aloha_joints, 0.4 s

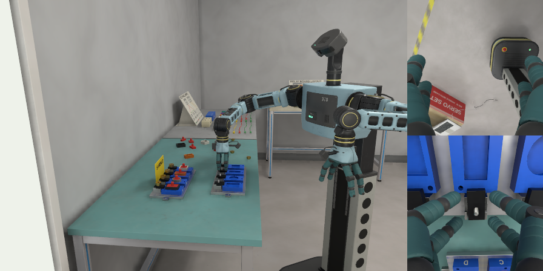R joints 71 55 -86 96 78 -79 -19, 487 -262 59, 1 1 -100, 49 87 2, 32, tips 18 -24 130, 19 24 131, -19 25 131, -19 -24 130. L joints 102 92 -97 119 -88 95 -63, 373 400 199, 0 0 -100, 0 -100 0, 112, tips 19 66 131, 19 -66 131, -19 -66 131, -19 66 131. Torso joints 766. Base. Camera 1130 1126 621, -35 -90 -25, -93 37 -3
[1.781, 1.611, -1.694, 2.079, -1.536, 1.651, -1.099, 1.00, 0.019, 0.066, 0.131, 0.019, -0.066, 0.131, -0.019, -0.066, 0.131, -0.019, 0.066, 0.131, 1.245, 0.958, -1.500, 1.678, 1.366, -1.379, -0.324, 0.29, 0.018, -0.024, 0.130, 0.019, 0.024, 0.131, -0.019, 0.025, 0.131, -0.019, -0.024, 0.130, 0.766, 0.000, 0.000, 0.000]

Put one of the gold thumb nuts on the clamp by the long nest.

[1.781, 1.612, -1.693, 2.081, -1.536, 1.652, -1.099, 1.00, 0.019, 0.066, 0.131, 0.019, -0.066, 0.131, -0.019, -0.066, 0.131, -0.019, 0.066, 0.131, 1.256, 1.256, -1.457, 1.960, 1.413, -1.423, -0.360, 0.33, 0.018, -0.026, 0.131, 0.019, 0.026, 0.131, -0.019, 0.026, 0.131, -0.019, -0.026, 0.131, 0.766, 0.000, 0.000, 0.000]
